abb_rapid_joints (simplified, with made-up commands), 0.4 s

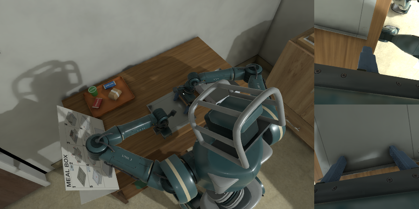R joints 79 41 -89 104 -89 67 -29, 445 -76 15, 0 38 -92, 100 0 0, 100. L joints 104 40 -108 131 -88 74 0, 318 115 47, 0 -4 -100, -100 -2 0, 0. Torso joints 299. Base. Camera -115 317 1075, 51 -22 -83, -50 -86 -8
T_ROB_R: MoveAbsJ [79.3,40.6,-88.6,104.0,-88.6,66.5,-28.8], v10, fine, tool0;
T_ROB_R: g_MoveTo 100.5;
T_ROB_L: MoveAbsJ [103.7,40.2,-108.5,130.9,-88.0,73.5,-0.3], v10, fine, tool0;
T_ROB_L: g_MoveTo 0.0;
Set_torso [298.5];
Set_base [0.0,0.0,0.0];

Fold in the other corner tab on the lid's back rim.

T_ROB_R: MoveAbsJ [78.7,40.4,-89.1,103.7,-89.4,66.1,-28.9], v20, fine, tool0;
T_ROB_R: g_MoveTo 100.4;
T_ROB_L: MoveAbsJ [98.9,37.5,-110.6,132.0,-100.2,68.7,6.5], v100, fine, tool0;
